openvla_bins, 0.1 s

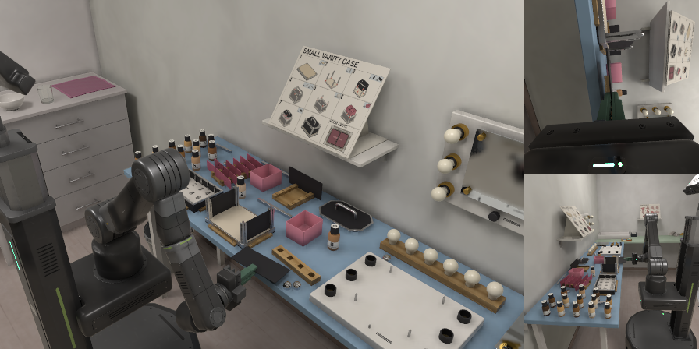R -28 271 1302, 63 -37 68, 1 -87 -49, 2. Base. Camera 908, 0 -87 -50

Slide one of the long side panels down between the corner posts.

127 115 120 125 127 130 0 128 128 128
